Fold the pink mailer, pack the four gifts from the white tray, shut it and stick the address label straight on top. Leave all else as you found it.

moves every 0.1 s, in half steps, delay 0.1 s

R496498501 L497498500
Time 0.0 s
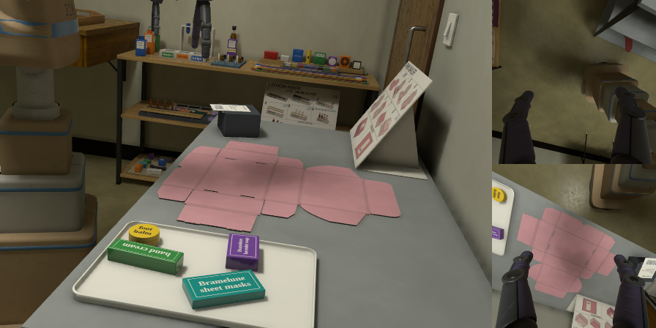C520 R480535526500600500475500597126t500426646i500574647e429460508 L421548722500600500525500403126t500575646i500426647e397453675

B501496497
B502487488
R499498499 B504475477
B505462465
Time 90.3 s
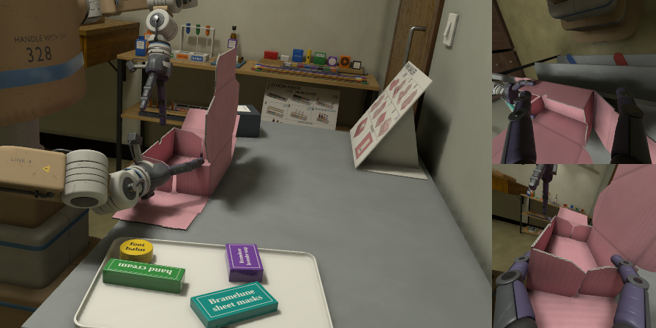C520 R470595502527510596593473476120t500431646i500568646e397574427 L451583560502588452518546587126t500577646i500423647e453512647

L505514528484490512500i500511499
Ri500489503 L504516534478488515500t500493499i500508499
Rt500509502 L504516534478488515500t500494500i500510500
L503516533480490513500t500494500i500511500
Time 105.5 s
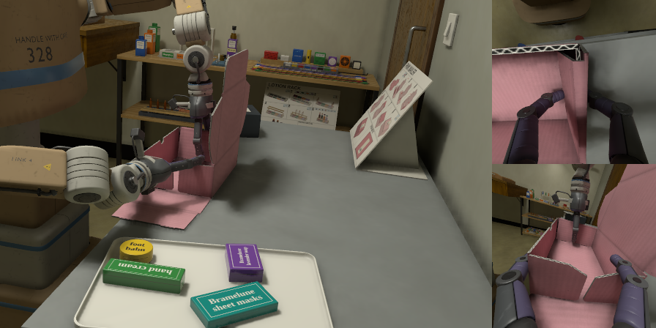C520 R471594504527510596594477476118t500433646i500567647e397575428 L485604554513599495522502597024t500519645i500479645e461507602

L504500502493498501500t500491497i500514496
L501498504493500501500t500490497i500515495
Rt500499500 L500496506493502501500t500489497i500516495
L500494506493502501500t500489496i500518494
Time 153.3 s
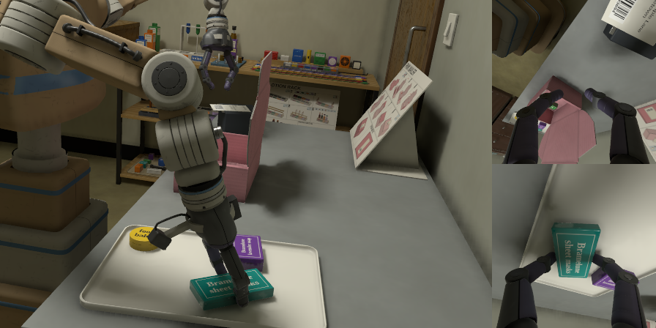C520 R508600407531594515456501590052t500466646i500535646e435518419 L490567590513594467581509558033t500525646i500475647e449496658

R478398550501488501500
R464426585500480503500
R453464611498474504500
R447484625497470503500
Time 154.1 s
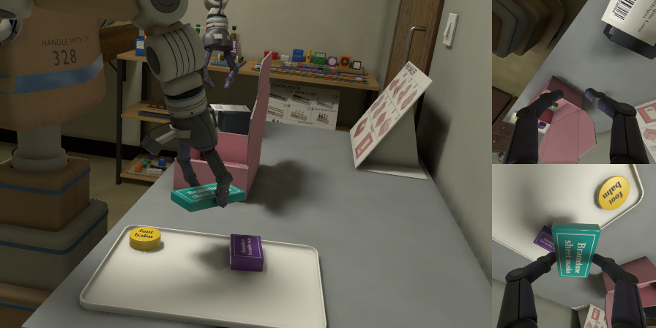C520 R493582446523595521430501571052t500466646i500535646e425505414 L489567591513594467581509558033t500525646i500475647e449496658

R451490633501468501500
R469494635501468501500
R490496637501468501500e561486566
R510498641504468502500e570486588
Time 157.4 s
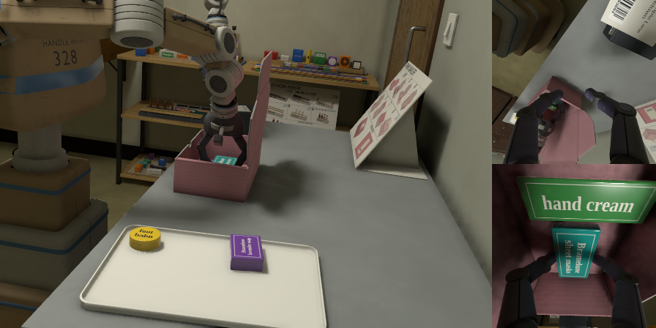C520 R498605535505594534401500514052t500466646i500535646e456520475 L490567591513594467581509558033t500525646i500475647e449496658

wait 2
Rt500509498i500485497
Rt500504499i500493499
Rt500499500i500501500
Rt500498500i500503500
Rt500496500i500505500
Rt500494500i500506500
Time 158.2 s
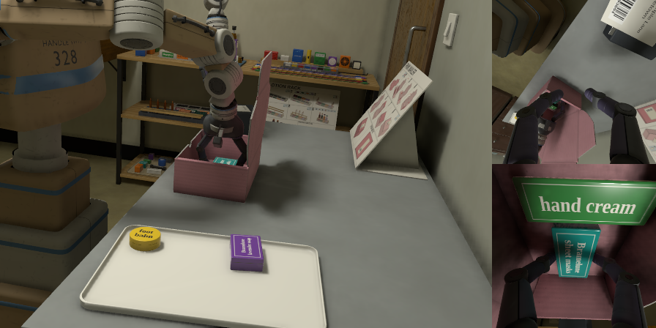C520 R498605535505594534401500514058t500463646i500538646e456520475 L490567591513594467581509558033t500525646i500475647e449496658

Ri500504500
hold
hold
R497474497
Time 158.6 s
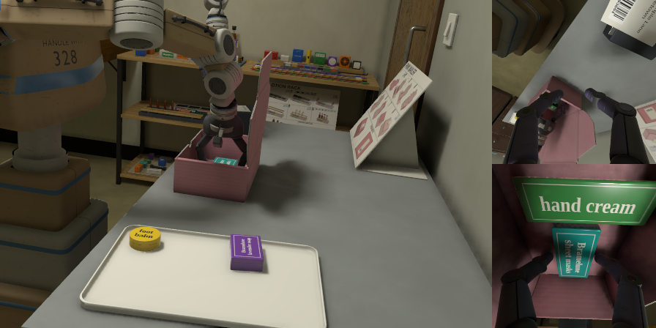C520 R498604535505594534401500514066t500458646i500541646e456520475 L490567591513594467581509558033t500525646i500475647e449496658

R497438497
R496400493e490434495
R495380486
R486402450
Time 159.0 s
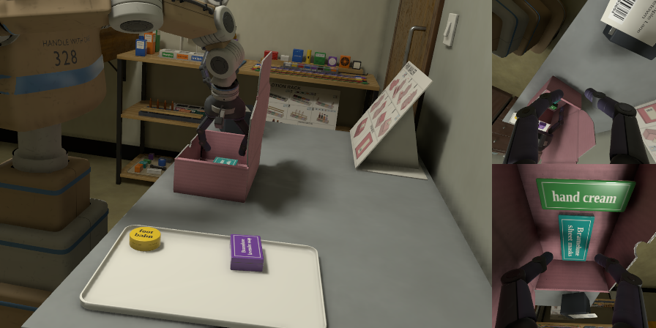C520 R498587534506594534401501514067t500458646i500541646e454508473 L490567591513594467581509558033t500525646i500475647e449496658

R478442406497498500500
R469476376496494498500
R464492364494494497500
R464500364493494495500
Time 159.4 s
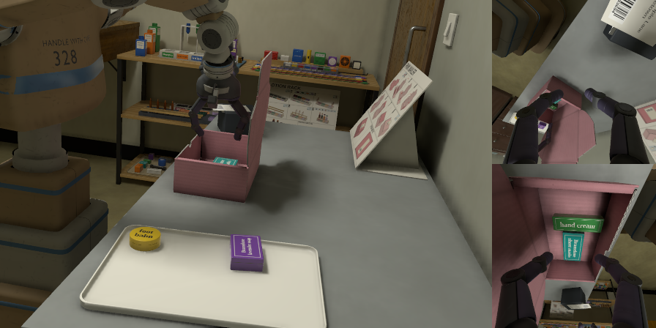C520 R493580512507595532401503512067t500458646i500541646e449501451 L490567591513594467581509558033t500525646i500475647e449496658

R464502364493494495500e456488399
R464500364492494497500
R464500364492494497500
R478502368492494497500
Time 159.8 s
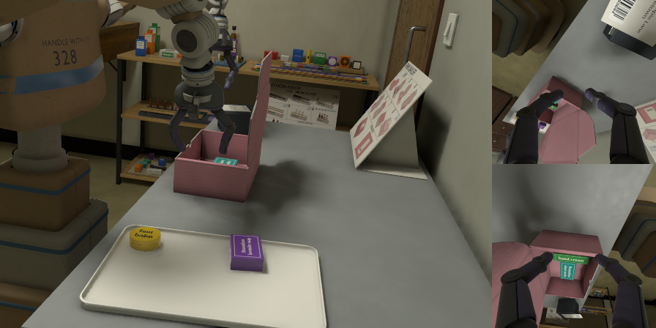C520 R486580484509596527401507507067t500458646i500541646e439499430 L490567591513594467581509558033t500525646i500475647e449496658

R499504373493494495500
R529510381493494495500
R560514388492494497500
R579516394492494497500
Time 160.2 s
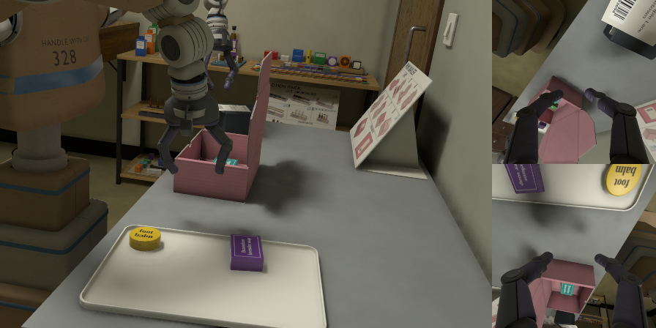C520 R491582459511597524401510503067t500458646i500541646e433501423 L489567591513594467581509558033t500525646i500475647e449496658

R585514397492494497500
R579514403493494495500
R574516407492496494500
R562512426492496494500
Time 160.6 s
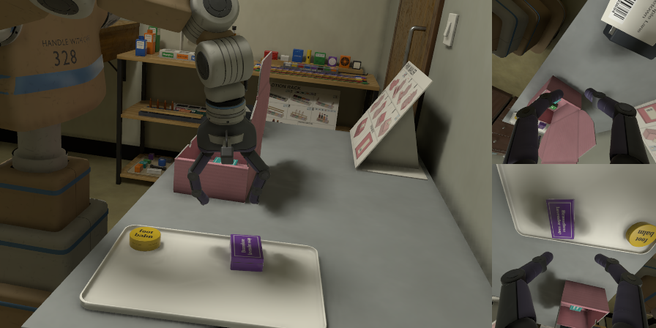C520 R508586438511597520401512498067t500458646i500541646e444506434 L490567591513594467581509558033t500525646i500475647e449496658

R535502462
hold
hold
R497498503
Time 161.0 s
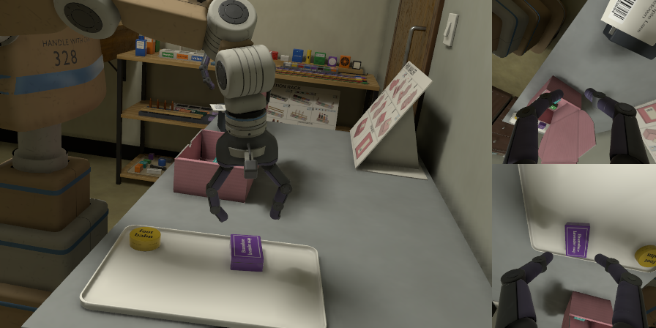C520 R512586433512598518401513497067t500458646i500541646e448510440 L489567591513594467581509558033t500525646i500475647e449496658

hold
R499512501t500499500i500501500
R499548501
R497572500
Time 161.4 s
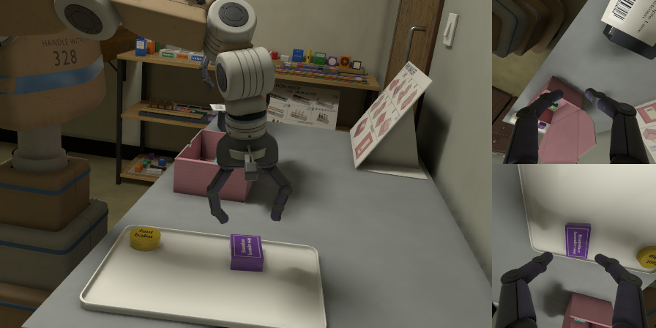C520 R513590433513598518401513497068t500458646i500542646e448513440 L490567591513594467581509558033t500525646i500475647e449496658

R494568500
R497542500
R496526501
R496518501
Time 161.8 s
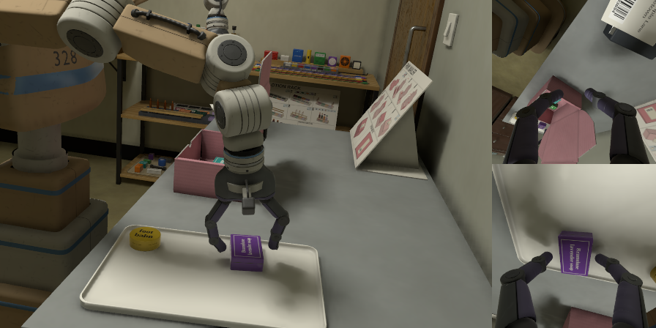C520 R513602433512598518401513497068t500457646i500542646e449520440 L490567591513594467581509558033t500525646i500475647e449496658

R496508501
hold
hold
Rt500505500i500495500
hold
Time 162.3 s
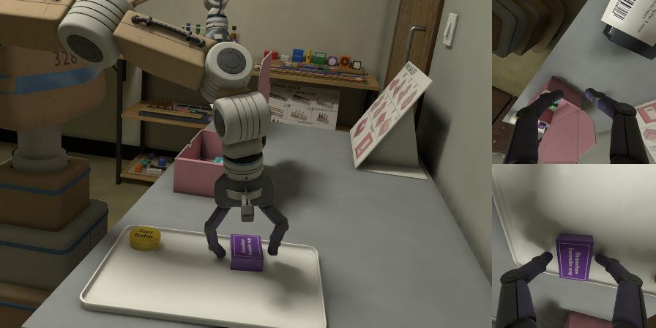C520 R513603433513598518401513497067t500458646i500542646e449521440 L490567591513594467581509558033t500525646i500475647e449496658

Rt500505500i500495500
Rt500505500i500495500
Rt500505500i500495500
Rt500505500i500495500
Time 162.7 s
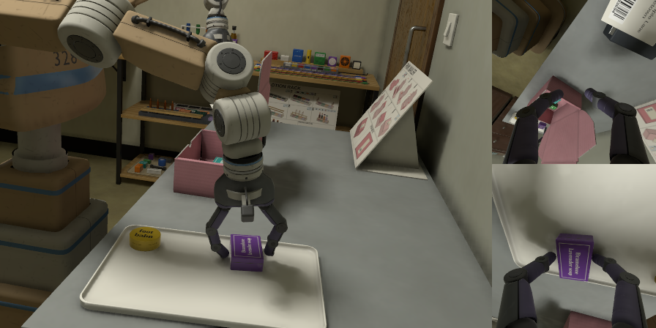C520 R513603433513598518401513497054t500465646i500535646e449521440 L490567591513594467581509558033t500525646i500475647e449496658

Rt500505500i500495500
Rt500501500i500499500
Rt500503499i500495499
Rt500507499i500489498
Rt500510498i500484497
hold
R496486501t500511498i500484497
R496458501
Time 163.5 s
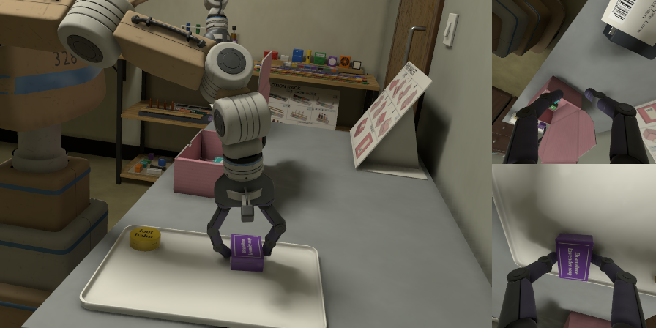C520 R513603433513598518401513497048t500468646i500532646e449520440 L490567591513594467581509558033t500525646i500475647e449496658

R490426507
R478402520501502499500e484436485
R460410539500504500500
R438438568501506501500
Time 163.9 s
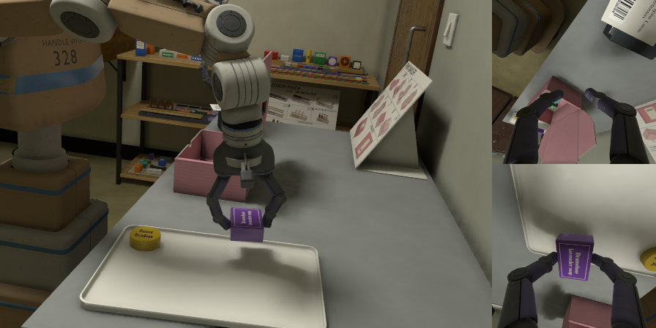C520 R510586437514597518401514498047t500468646i500533647e445508435 L490567591513594467581509558033t500525646i500475647e449496658

R423470588501506501500
R417482599500506500500e455482449
R415486600500506500500e469486469
R417486601501506501500
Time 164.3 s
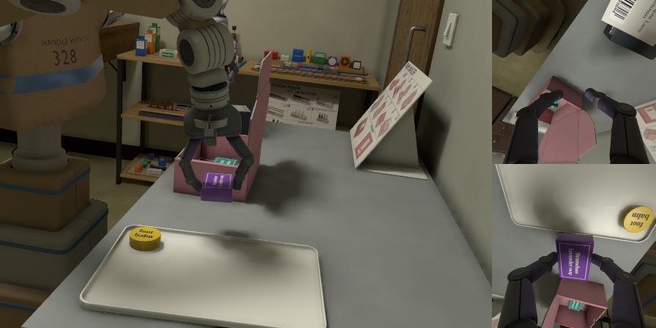C520 R495582455515598516401515502047t500469646i500533647e435503423 L489567591513594467581509558033t500525646i500475647e449496658

R426488606503508503500
R453492617503508503500
R485496623501508501500
R509498628501506501500
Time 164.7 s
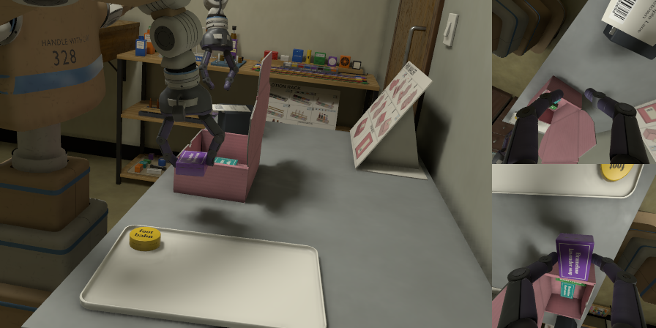C520 R485580478516597516401515508047t500469646i500533647e438501429 L489567591513594467581509558033t500525646i500475647e449496658

R520500628501506501500
R525500627501506501500e552496612
R525498624503508500500e541496615
R526498626501508499500
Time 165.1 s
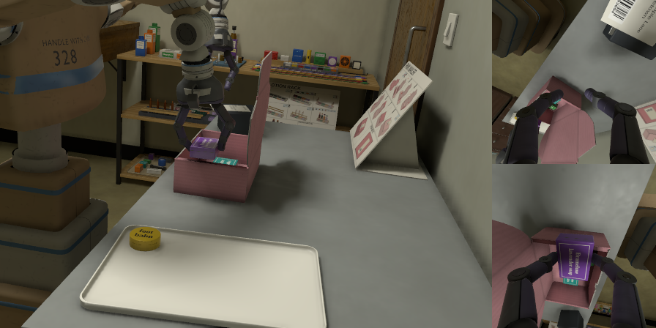C520 R491581504515598515402513513047t500469646i500533647e449500451 L490567591513594467581509558033t500525646i500475647e449496658

R526500623501506499500
R531510621501504499500
R531514602
R519508559
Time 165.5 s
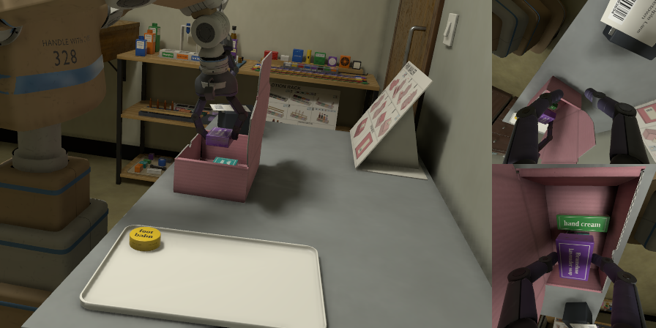C520 R497583529515598515402513516047t500469646i500533647e453503477 L490567591513594467581509558033t500525646i500475647e449496658

hold
hold
R497498494
hold
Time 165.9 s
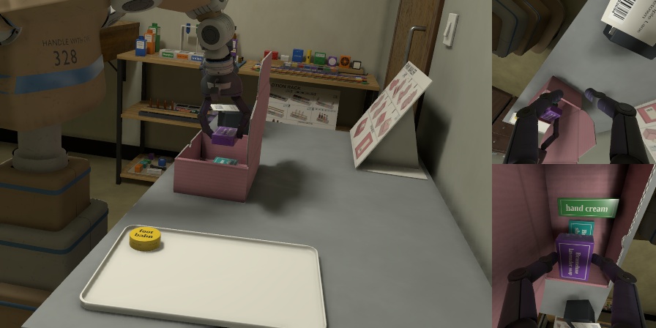C520 R498583531516598515402514516047t500469646i500533647e452504480 L490567591513594467581509558033t500525646i500475647e449496658

hold
R499518499
R497546497
R497562497
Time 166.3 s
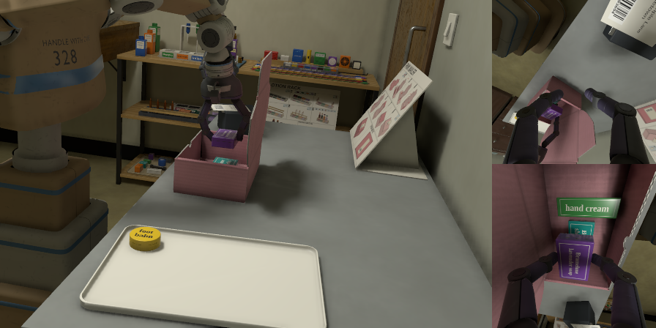C520 R498588532516598515402514516047t500469646i500533647e453507480 L490567591513594467581509558033t500525646i500475647e449496658

R497562497
R497546497
R496532498
R496516498
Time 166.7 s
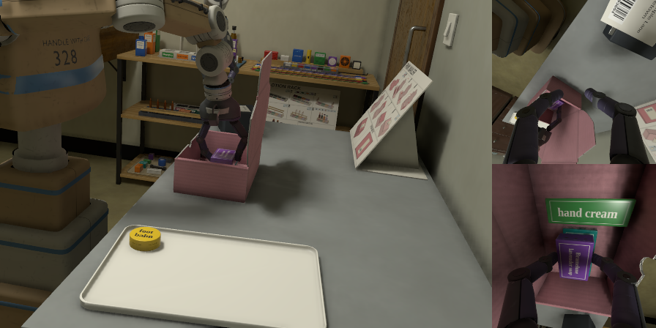C520 R498599531516598515402514516047t500469646i500533647e455514480 L490567591513594467581509558033t500525646i500475647e449496658

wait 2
Rt500509498i500485497
Rt500504499i500493499
Rt500499500i500501500
Rt500497500i500503500
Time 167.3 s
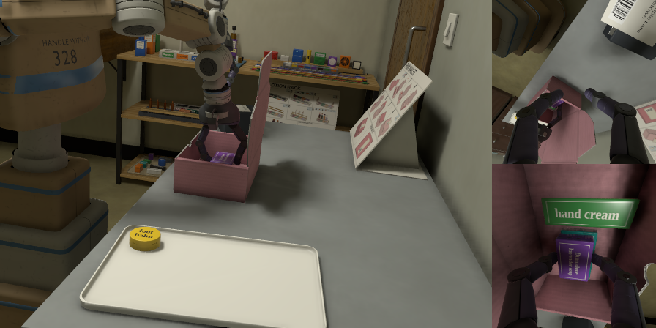C520 R498599532516598515402514516049t500468646i500533647e455514480 L490567591513594467581509558033t500525646i500475647e449496658

Rt500496500i500505500
Rt500493500i500506500
Rt500495500i500504500
Ri500502500
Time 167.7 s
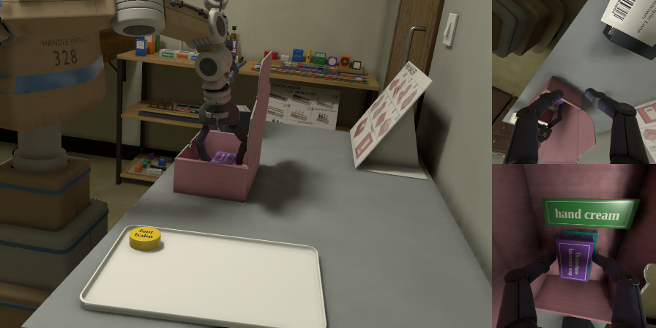C520 R498599531516597515402514516061t500461646i500539647e455514480 L490567591513594467581509558033t500525646i500475647e449496658

hold
R497474497
R497442497
R492414486500502500500
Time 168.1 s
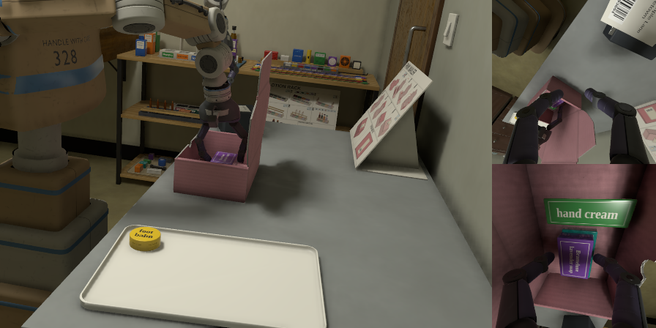C520 R498594531517597515402514516062t500461646i500539647e454511479 L490567591513594467581509558033t500525646i500475647e449496658

R487402466
R474422431501510501500
R463462398501520504500e490470398
R457490377503528506500
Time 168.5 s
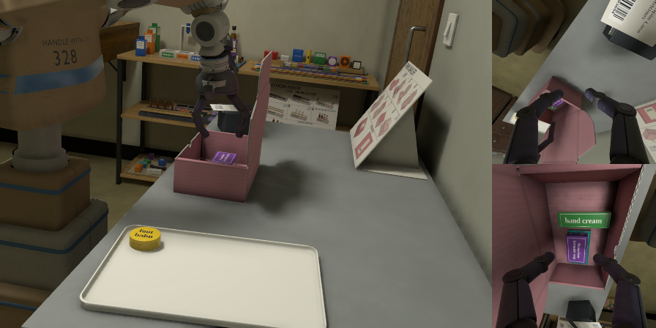C520 R494580519517597515404514523062t500461646i500539647e452502465 L490567591513594467581509558033t500525646i500475647e449496658

R457498374504530507500e475490384
R457500374504530507500e463488387
R455500375502530509500
R454500374501532507500
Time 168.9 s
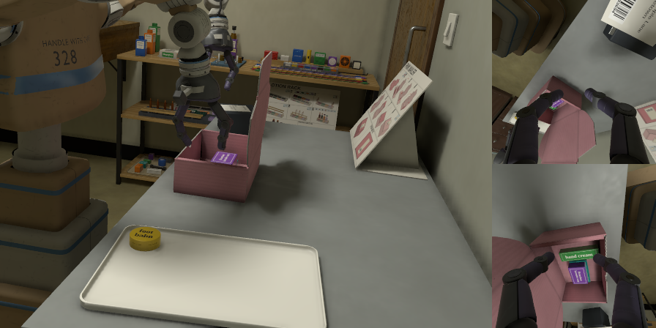C520 R486580494516598514410509543062t500461646i500539647e445499441 L490567591513594467581509558033t500525646i500475647e449496658

R455502375501532507500
R458506375503530506500e436506410
R461512375503530506500e431504419
R464518378503530506500e431510428
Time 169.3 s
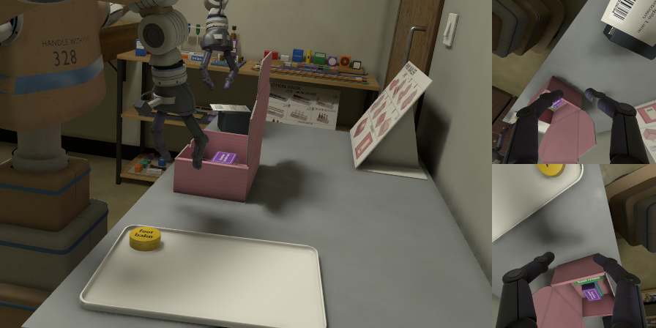C520 R477581468516598512422505562062t500461646i500539647e431501421 L490567591513594467581509558033t500525646i500475647e449496658

R467522376503532506500
R468526377503532506500
R468526377500530506500
R475518411498520504500
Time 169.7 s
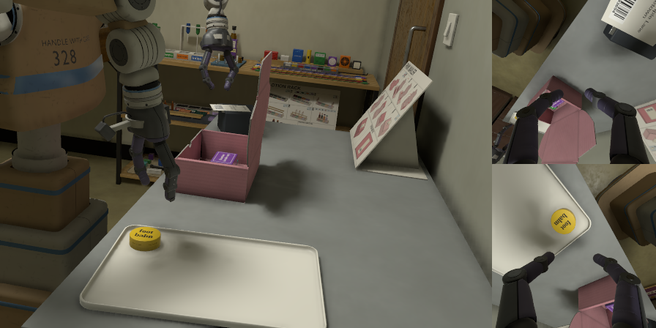C520 R471587443514598511437500578062t500461646i500539647e416507408 L490567591513594467581509558033t500525646i500475647e449496658

R487506460499510501500
hold
hold
hold
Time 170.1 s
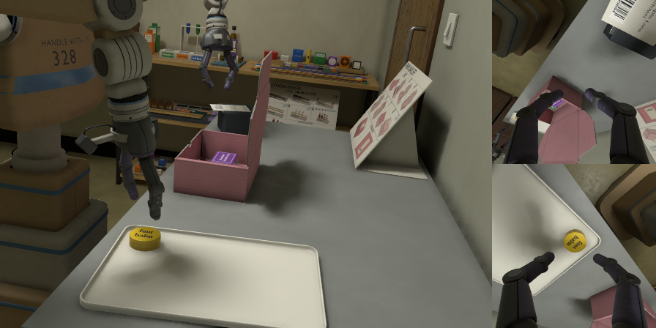C520 R470588438514598510441500580062t500461646i500539647e413508406 L490567591513594467581509558033t500525646i500475647e449496658

R499498501
R498498504
hold
R498496504
R499496501
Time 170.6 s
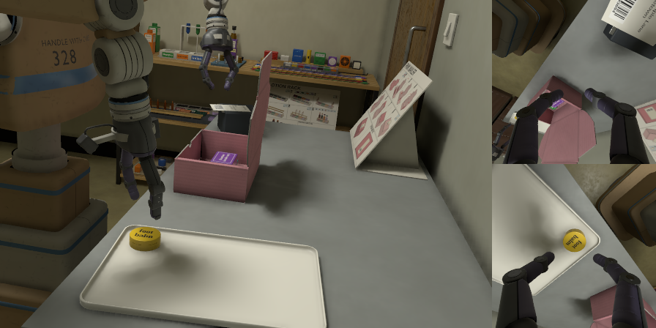C520 R470588438514598510441500580062t500461646i500539647e414508406 L490567591513594467581509558033t500525646i500475647e449496658

hold
Rt500498500i500502500
R499510501t500496500i500504500
R500530503
R500544503
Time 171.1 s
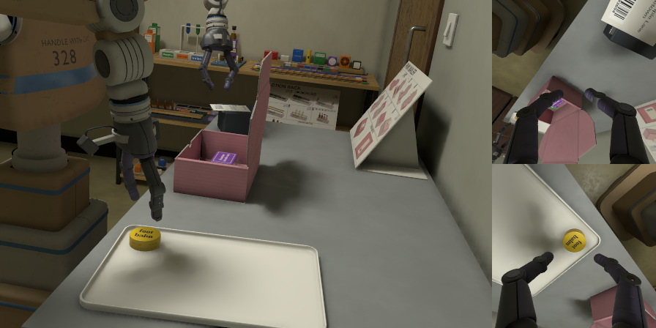C520 R470591438514599510440500580067t500458646i500542647e414509406 L489567591513594467581509558033t500525646i500475647e449496658

R500546503
R499542501
R499538501e510514502
R499532501e507508502
